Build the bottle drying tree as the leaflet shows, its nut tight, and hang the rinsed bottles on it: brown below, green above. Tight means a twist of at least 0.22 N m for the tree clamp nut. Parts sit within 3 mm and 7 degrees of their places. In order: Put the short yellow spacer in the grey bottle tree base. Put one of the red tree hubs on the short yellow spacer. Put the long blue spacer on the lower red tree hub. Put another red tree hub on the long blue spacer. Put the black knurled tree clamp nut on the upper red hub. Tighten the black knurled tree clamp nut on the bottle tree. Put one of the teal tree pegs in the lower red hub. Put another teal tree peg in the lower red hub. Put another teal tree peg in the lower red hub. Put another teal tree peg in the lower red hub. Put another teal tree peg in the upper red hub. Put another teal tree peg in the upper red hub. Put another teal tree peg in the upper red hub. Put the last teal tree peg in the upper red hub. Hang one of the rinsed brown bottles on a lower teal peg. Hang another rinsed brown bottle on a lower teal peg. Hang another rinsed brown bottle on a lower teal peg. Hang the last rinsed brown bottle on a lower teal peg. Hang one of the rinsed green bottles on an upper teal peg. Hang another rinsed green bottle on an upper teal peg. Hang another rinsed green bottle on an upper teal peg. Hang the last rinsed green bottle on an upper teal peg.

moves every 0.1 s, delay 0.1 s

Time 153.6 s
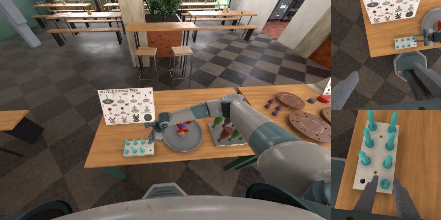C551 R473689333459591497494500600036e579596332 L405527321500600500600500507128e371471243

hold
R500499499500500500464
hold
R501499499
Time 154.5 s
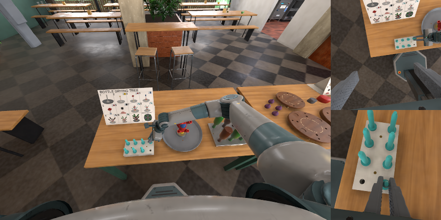C551 R472689333459591497494500600014e579597332 L405527321500600500600500507128e371471243

R501478499e502486506
R502473501e502480508
R509472506498501497500e502475510
R517475515496504493500
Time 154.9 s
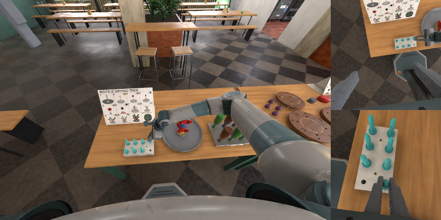C551 R472682333459591497494500600014e580593333 L405527321500600500600500507128e371471243

R530480526493507488500
R540483537491510484500
R547486544489512481500
R551487546488513480500
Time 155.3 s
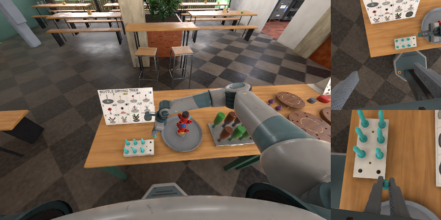C551 R482676342471595493502508600014e581584336 L405527321500600500600500507128e371471243

R552488547488513479500
R552489547488513479500
R551490546488513479500
R550491545489512479500
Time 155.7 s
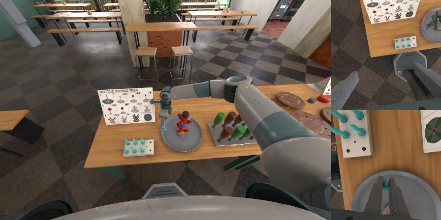C551 R498673357491598482520519596014e579577339 L405527321500600500600500506128e371471243

R546492540490511481500
R539493534492509484500
R529494525494507488500
R520496517496505491500
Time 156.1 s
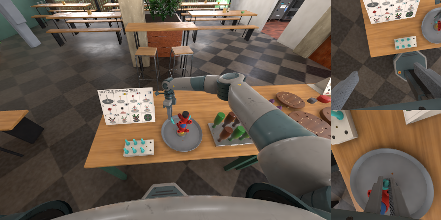C551 R512671370507595471536525590014e571575340 L405527321500600500600500507128e371471243

R512498509
R507499503
hold
hold
